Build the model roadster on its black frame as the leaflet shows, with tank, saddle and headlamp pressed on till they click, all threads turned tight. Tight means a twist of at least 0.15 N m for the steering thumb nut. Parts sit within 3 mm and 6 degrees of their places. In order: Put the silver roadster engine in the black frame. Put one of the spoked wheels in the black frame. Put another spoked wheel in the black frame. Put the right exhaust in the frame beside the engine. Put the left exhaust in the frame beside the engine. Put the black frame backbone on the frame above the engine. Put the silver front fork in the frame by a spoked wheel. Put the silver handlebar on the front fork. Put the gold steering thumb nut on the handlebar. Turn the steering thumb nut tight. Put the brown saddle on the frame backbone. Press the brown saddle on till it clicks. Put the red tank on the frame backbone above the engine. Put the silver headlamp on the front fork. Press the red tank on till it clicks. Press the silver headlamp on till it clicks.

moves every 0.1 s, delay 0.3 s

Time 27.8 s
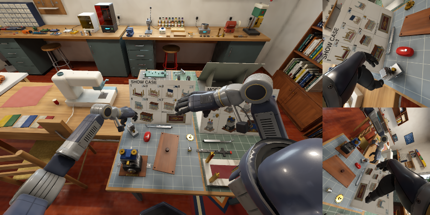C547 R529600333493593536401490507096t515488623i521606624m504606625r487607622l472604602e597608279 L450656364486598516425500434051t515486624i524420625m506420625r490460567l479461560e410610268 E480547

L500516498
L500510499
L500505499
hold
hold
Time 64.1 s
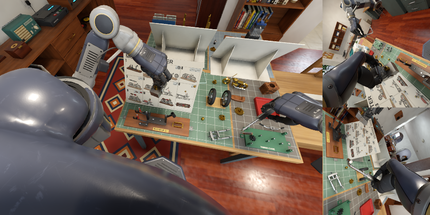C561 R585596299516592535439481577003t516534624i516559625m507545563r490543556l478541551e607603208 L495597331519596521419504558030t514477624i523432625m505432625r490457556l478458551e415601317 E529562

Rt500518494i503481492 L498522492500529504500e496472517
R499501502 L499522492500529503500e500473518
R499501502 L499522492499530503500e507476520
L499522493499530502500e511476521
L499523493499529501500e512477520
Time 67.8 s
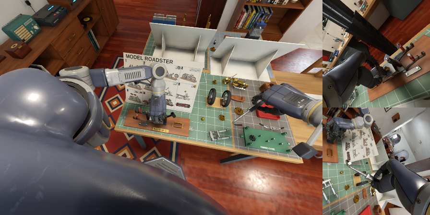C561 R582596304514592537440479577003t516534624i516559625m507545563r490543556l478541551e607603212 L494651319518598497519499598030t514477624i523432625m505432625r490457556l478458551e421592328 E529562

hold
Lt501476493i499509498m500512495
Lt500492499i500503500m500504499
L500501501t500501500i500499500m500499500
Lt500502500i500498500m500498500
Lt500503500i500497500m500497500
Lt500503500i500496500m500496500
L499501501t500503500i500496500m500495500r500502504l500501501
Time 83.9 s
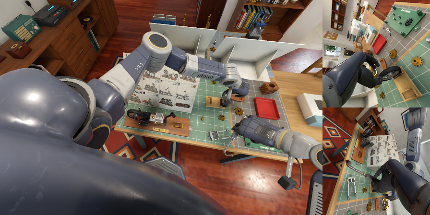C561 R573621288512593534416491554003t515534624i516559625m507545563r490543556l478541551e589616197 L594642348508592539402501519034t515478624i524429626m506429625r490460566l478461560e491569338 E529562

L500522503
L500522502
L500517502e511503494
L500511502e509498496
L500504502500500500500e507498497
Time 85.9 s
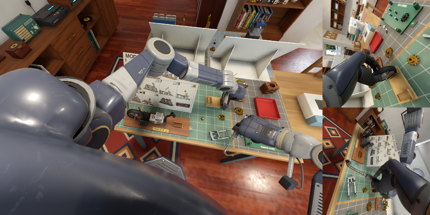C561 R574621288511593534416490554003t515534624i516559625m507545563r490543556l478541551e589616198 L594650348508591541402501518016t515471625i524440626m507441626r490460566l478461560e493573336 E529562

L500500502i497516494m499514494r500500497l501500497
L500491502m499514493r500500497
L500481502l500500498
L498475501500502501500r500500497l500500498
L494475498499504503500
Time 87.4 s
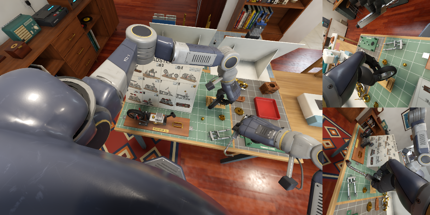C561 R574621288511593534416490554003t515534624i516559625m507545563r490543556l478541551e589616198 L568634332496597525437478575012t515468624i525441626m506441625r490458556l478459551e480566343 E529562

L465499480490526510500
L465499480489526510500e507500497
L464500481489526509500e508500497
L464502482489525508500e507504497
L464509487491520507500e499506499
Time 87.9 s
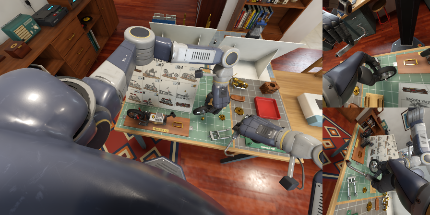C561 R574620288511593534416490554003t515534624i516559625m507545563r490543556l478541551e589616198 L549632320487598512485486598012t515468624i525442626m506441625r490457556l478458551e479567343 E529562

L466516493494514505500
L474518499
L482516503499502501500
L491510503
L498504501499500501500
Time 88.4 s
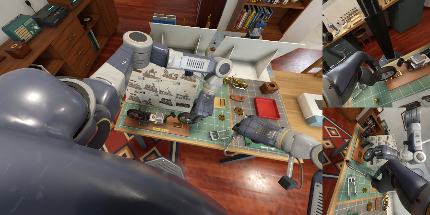C561 R574621288511593534416490554003t515534624i516559625m507545563r490543556l478541551e589616198 L531637313481598505517499598012t514468624i525442626m506441625r490457556l478458551e475572343 E529562

hold
hold
L495507501501498500500
L489512501502496500500t505470487
L487513502501497499500
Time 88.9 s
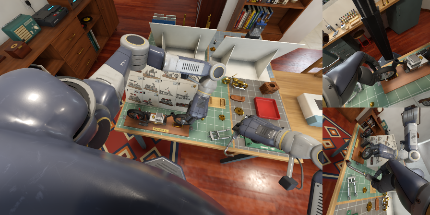C561 R574621288511593534416490554003t515534624i516559625m507545563r490543556l478541551e589616198 L529640313480598504518500598012t514468624i525442626m506441625r490457556l478458551e474574343 E529562

L489512503e494501501
L494509503e500499500
L498505502e504500499
L500504502e505500499
L500505502e506498500
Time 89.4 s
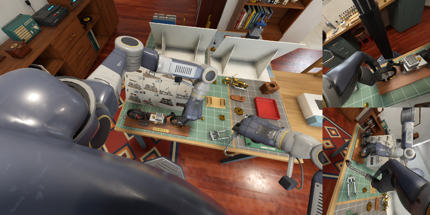C561 R574621288512593534416491554003t515534624i516559625m507545563r490543556l478541551e589616198 L524645313480598505514498599012t515468624i525441626m506441625r490457556l478458551e469576344 E529562

L499505501e506498500
L500505502e505501499
L500505502e505500499
L500505501e505500499
hold
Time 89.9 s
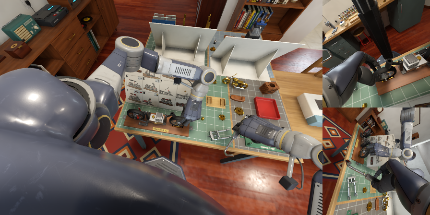C561 R574621288511593534416490554003t515534624i516559625m507545563r490543556l478541551e589616198 L524647314480598505514498599012t515468624i525441626m506441625r490457556l478458551e469576344 E529562

hold
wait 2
L499502502t504477491i496513495m500510495
Lt501492498i499504499m500504499
Lt500501500i500499500m500499500
Lt500502500i501498500m499498500
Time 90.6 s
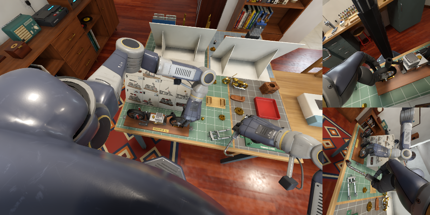C561 R574621288511593534416490554003t515534624i516559625m507545563r490543556l478541551e589616198 L524648314480598505514498599012t515468624i525441626m506441625r490457556l478458551e469577344 E529562

Lt500502500i501497500m500497500
Lt500503500i500496500m500496500
Lt500504500i500494500m500495500r500502504l501502503
Lt500502500i499496500r500501503l500501503
Lm500498500r500502507l500501504
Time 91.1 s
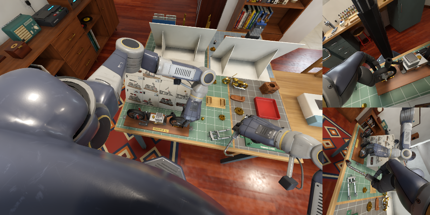C561 R574621288511593534416490554003t515534624i516559625m507545563r490543556l478541551e589616198 L524648314480598505514498599019t515472624i525438626m506437625r490457556l478458551e469577344 E529562

Lt500499500r500501504l500501502
Lr500500504l500500502
Lr500500502l501502503
Lr500500502
Lr500500502l501501503
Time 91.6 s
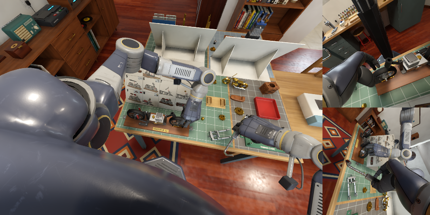C561 R574621288511593534416490554003t515534624i516559625m507545563r490543556l478541551e589616198 L524648314480598505514498599025t515474624i524434626m506434625r490459562l478460555e469577344 E529562

L500501501r500500502
hold
R500501502500499499500 L501499502r500501501
R500501501498494497500 L505492501
R500501500495488494500 L510485500500499500500
R501501500492482491500 L512479500501497499500
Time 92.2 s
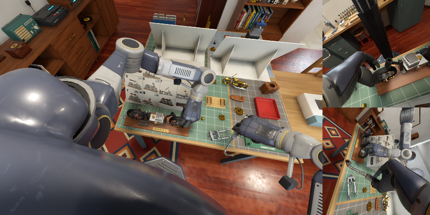C561 R574621288512593534416491554003t515534624i516559625m507545563r490543556l478541551e589616198 L524648314480598505514498599024t515473624i524434626m506434625r490459566l478461559e469577344 E529562

R501501500490477489500 L509475501502494498500e503484503
R501501499489475488500 L500476505504487495500e484483506
R500502499489474489500 L490480508506481492500e464485507
R499501499488474490500 L482485510507477490500e451486505
R500501499488474490500e524465525 L479488511507475489500
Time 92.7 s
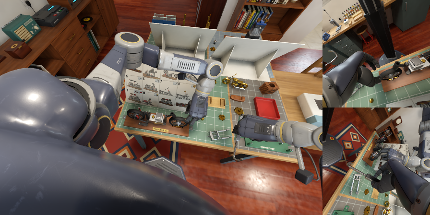C561 R574621286517595526403512520003t516534624i516559625m507545563r490543556l478541551e606603209 L528636314483598507503494600024t515473624i524434626m506434625r490460566l478461559e466571345 E529562

R501501499488474490500e522459524 L479489511506475488500
R501502498487474491500e520452524 L480489510505475487500
R501502498487475493500e515450526 L480490511504475487500
R501502499487477494500e509455525 L479490511504476487500
R501501500490481495500e504465519 L479490511503476486500
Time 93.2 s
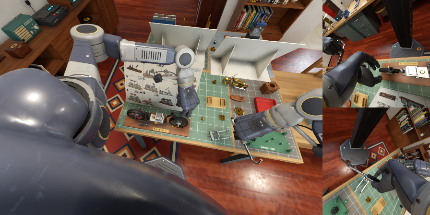C561 R575621284525596514411529466003t516534624i516559625m507545563r490543556l478541551e619582227 L519628319500599516456486588024t515473624i524434626m506434625r490460566l478461559e434566343 E529562

R500501501493487497500e502473511 L479490511502476486500
R500501501496494499500 L480490511501477486500
L481491510500478487500
L485494508500483489500
L490497507500489492500
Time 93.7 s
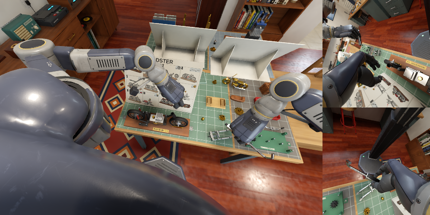C561 R576622283530595507428527437003t516534624i516559625m507545563r490543556l478541551e621566240 L509621324516596525419499558024t515473624i524434626m506434625r490460566l478461559e404569323 E529562

Rt501518493 L495499506
L498501504
L499502503500500500500
hold
hold
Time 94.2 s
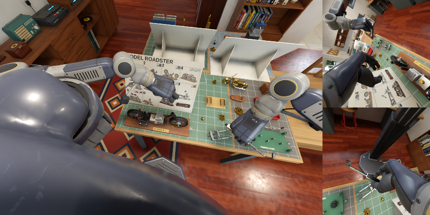C561 R577622283529595507427527437003t515534624i516559625m507545563r490543556l478541551e621566241 L504619327523593528410510542024t515473624i524434626m506434625r490460566l478461559e394573311 E529562

B499503506
B496509518
R498501502 B492515530
B489520541
B487525552
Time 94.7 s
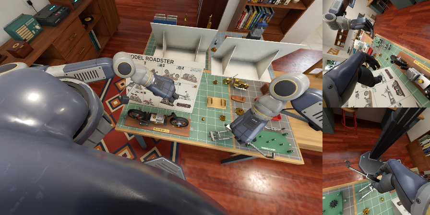C561 R576622283529595507427527437003t515534624i516559625m507545563r490543556l478541551e620566240 L504619327523593528410509542024t515473624i524434626m506434625r490460566l478461559e394573312 E529562

B485530560
B484533566
R507503504499500500500 B482535572
B480535575
B480535576
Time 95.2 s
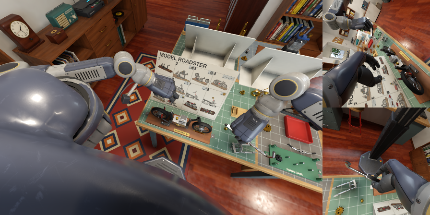C561 R579621284530595507428528437003t515534624i516559625m507545563r490543556l478541551e626566241 L507618327524593528410510542024t515473624i524434626m506434625r490460566l478461559e401572314 E529562

B481535574
B482534570
Rt503518494 B483531564
B485527556
B488522546
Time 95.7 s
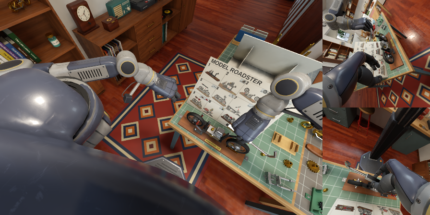C561 R580622284530595507428527437003t515534624i516559625m507545563r490543556l478541551e625566241 L508619327523593528410510542024t515473624i524434626m506434625r490460566l478461559e400572315 E529562

B491517536
B494511524
B498506511
hold
hold
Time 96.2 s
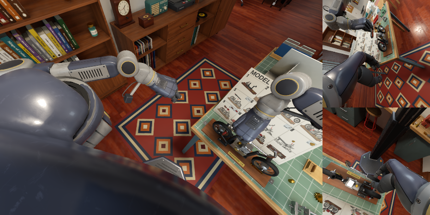C561 R581622284530595507428527437003t515534624i516559625m507545563r490543556l478541551e626566241 L508619328524593528410510542024t515473624i524434626m506434625r490460566l478461559e401572315 E529562

hold
hold
hold
hold
hold
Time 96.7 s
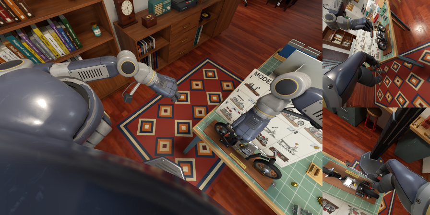C561 R580622284530595507428527436003t515534624i516559625m507545563r490543556l478541551e624566241 L508619328523593528410510542024t515473624i524434626m506434625r490460566l478461559e400572315 E529562

hold
hold
R500512500
R499523498
R497533497
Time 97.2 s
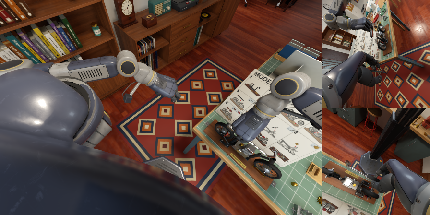C561 R580622284530595507428527437003t515534624i516559625m507545563r490543556l478541551e625566241 L508619328523593528410510542024t515473624i524434626m506434625r490460566l478461559e400572315 E529562

R497541497e499517491
R498545498e498517492
R499545500e497518493
R502540503e497517493
R506534506e498512494
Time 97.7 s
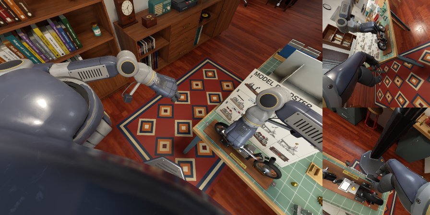C561 R578640282530595506428527437003t515534624i516559625m507545563r490543556l478541551e623575240 L508619328523593528410510542024t515473624i524434626m506434625r490460566l478461559e400572315 E529562

R508526507500501501500
R508518507
R505510505
hold
hold
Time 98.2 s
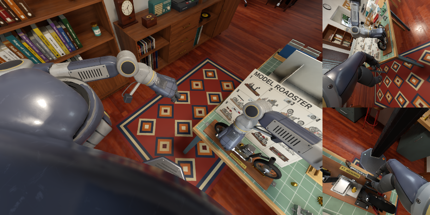C561 R580656284529595506427526437003t515534624i516559625m507545563r490543556l478541551e621582241 L508619328523593528410510542024t515473624i524434626m506434625r490460566l478461559e400572315 E529562

hold
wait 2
R503502502
hold
R502501501
R501501501
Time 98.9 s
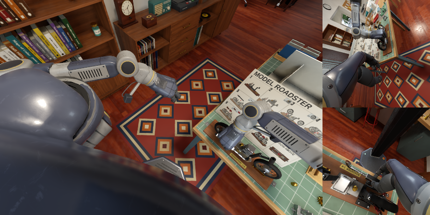C561 R581657284529595506427527437003t515534624i516559625m507545563r490543556l478541551e621583241 L508619328523593528410510542024t515473624i524434626m506434625r490460566l478461559e400572315 E529562

hold
R501503502
R504508504
R506512506501501500500
R504510506
R502507503
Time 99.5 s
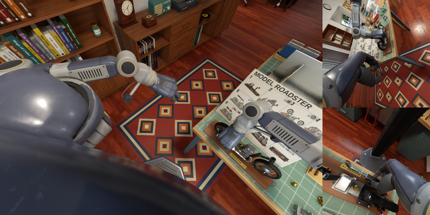C561 R582658285529595506427527437003t515534624i516559625m507545563r490543556l478541551e620583241 L508619328523593528410510542024t515473624i524434626m506434625r490460566l478461559e400572315 E529562

R501505501
R501505501
R501506502
R502506502
hold
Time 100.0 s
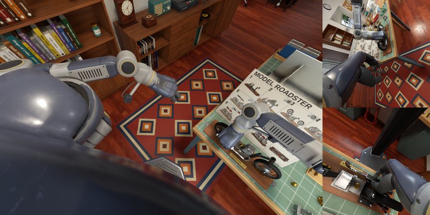C561 R583661286529595507426527438003t515534624i516559625m507545563r490543556l478541551e620585241 L508619328523593528410510542024t515473624i524434626m506434625r490460566l478461559e400572315 E529562

hold
hold
Rt502509497i502490497
R501502501t501500500i500499500
Rt500498500i500501500
Rt500497500i500503500
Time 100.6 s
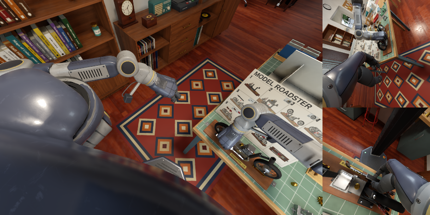C561 R583663286529595507426527438004t515534624i516560625m507545563r490543556l478541551e620585241 L508619328523593528410510542024t515473624i524434626m506434625r490460566l478461559e400572315 E529562

hold
hold
Ri499501500m500500501r500500501l500500501
Ri499501500m500499505r500500503l500500503
Rm500499504r500499504l500499503
Rr500499502
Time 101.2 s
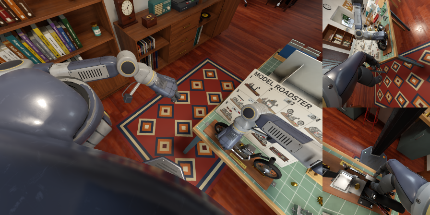C561 R583663286529595507426527438009t515530624i516563626m507545563r490543556l478541551e620585241 L508619328523593528410510542024t515473624i524434626m506434625r490460566l478461559e400572315 E529562

R500502501m500500502r500500502l500500502
Rt500499500r500500502l500500502
R501501501m500500502
Rm499500502r500500502
R500496501r500499502l501500501 L503497503499498499500
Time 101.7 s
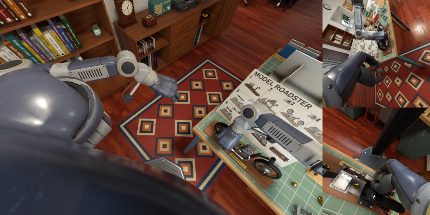C561 R583663286529595507426527438009t515530624i515564626m507544568r490542560l478541555e620585241 L508619328523593528410510542024t515473624i524434626m506434625r490460566l478461559e400572315 E529562

R498488499m500500502r500500502l501500501 L505489505499495498500
R496481497m500500502r500500502l500500502e508487490 L508480508498492497500
R495476495m500500502r500500502e508485490 L510472511497488496500
R494473496501503501500m500500502e508486486 L511468513497486495500
R494469499504508502500m500500502l501499501 L512468513497486495500
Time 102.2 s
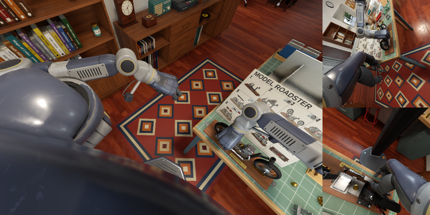C561 R581657285529595507426527438009t515529624i515564626m507543570r490541563l478540557e621583240 L510613329524593528407513535024t515473624i524434626m506434625r490460566l478461559e400571316 E529562

R496468503507513503500m500500502r500499501 L511473511497488496500
R498469507509519505500m500500502 L508481508498491497500
R500471510511524506500r500499501l500499501 L505490505499495498500
R500472512512525507500e503498461 L503496503
R500473512511525507500 L501500502
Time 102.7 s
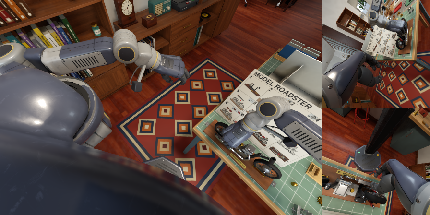C561 R578639284527596511415529457009t515529624i515564626m507543573r490540565l479539559e624578231 L514598335524593529403522512024t515473624i524434626m506434625r490460566l478461559e403563320 E529562

R500474512511525508500
R500474513511525508500
R501473513511525508500
R501473512511524509500e493505467
R500474512510524510500e493505469
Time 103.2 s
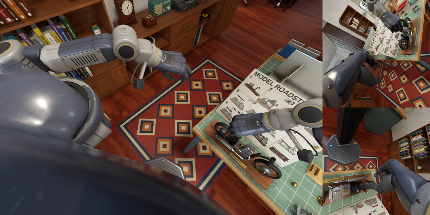C561 R577623291521596521402520508009t515529624i515564626m507543574r490540566l478539560e624580216 L515596335525592529403523511024t515473624i524434626m506434625r490460566l478461559e403563321 E529562

R500474512510525511500e491506472
R500473512510525511500
R500474512509524511500
R500475512508523511500
R501478511507519510500
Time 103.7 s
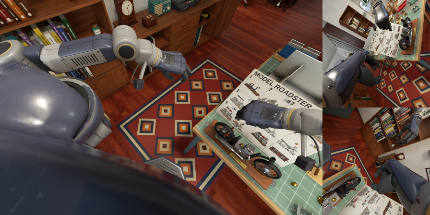C561 R577607297515594531416496554009t515529624i515564626m507543574r490540566l478539560e621583205 L515596335525592529403523511024t515473624i524434626m506434625r490460566l478461559e403563321 E529562

R501485508505514507500
R501492505503509504500
R501497503502504502500
hold
hold
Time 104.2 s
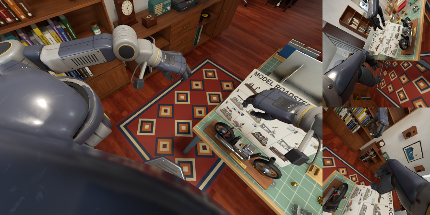C561 R576597301512592537439478576009t515529624i515564626m507543574r490540566l478539560e619586203 L515596335525592529403523511024t515473624i524434626m506434625r490460566l478461559e403563321 E529562

hold
hold
hold
L502501502
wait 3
B499503496
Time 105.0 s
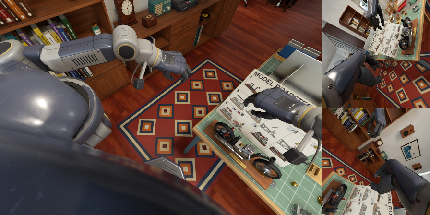C561 R576596302512592538440476576009t515529624i515564626m507543574r490540566l478539560e619586203 L515596335525592529403523511024t515473624i524434626m506434625r490460566l478461559e403563321 E529562

B497511484
B494523467
B491534452
R494500503 B489542441
B489546436
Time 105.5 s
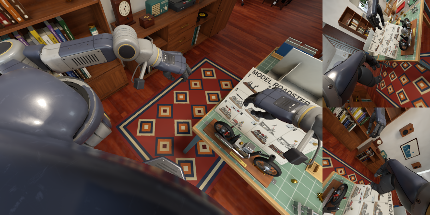C561 R576597302511592538440476576009t515529624i515564626m507543574r490540566l478539560e619586205 L515596335524593529403522511024t515473624i524434626m506434625r490460566l478461559e401563320 E529562

B489545436
B490541442
L505502503500500500500 B492533452
B494523466
B497511483
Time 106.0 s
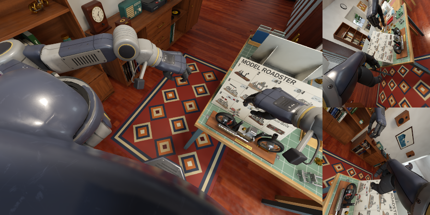C561 R577596302512592538440477576009t515529624i515564626m507543574r490540566l478539560e620586203 L516596336525592529403523511024t515473624i524434626m506434625r490460566l478461559e405563322 E529562

B499504494
B500505494
B500510487
B501516479
B501521472
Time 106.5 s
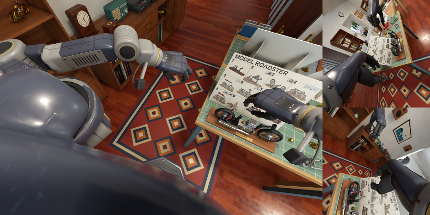C561 R577597302512592538440476576009t515529624i515564626m507543574r490540566l478539560e619586203 L516596335525592529403523511024t515473624i524434626m506434625r490460566l478461559e404563321 E529562

B501526466
B501531460
B501535454
B501538448
B502542443
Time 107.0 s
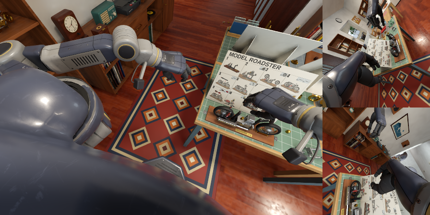C561 R576596302512592538440476576009t515529624i515564626m507543574r490540566l478539560e619586203 L515596336525592529403523511024t515473624i524434626m506434625r490460566l478461559e403563321 E529562

B503546438
B503550434
B503553430
B504555427
B504557424
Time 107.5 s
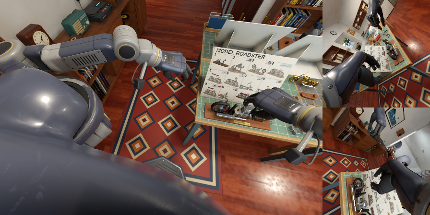C561 R576597302512592538440476576009t515529624i515564626m507543574r490540566l478539560e619586203 L515596336525592529403523511024t515473624i524434626m506434625r490460566l478461559e403563322 E529562

B504559421
B505560419
B507562416
B506562416
B505562417
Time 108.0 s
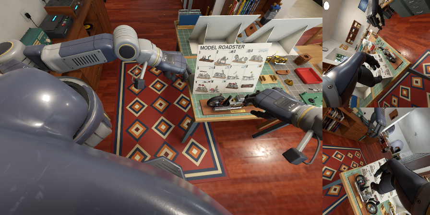C561 R575597301511592537440476576009t515529624i515564626m507543574r490540566l478539560e615586202 L514597335524592529403522511024t515473624i524434626m506434625r490460566l478461559e399564320 E529562

B504562418
B504561419
B504559420
B504558422
B504556424
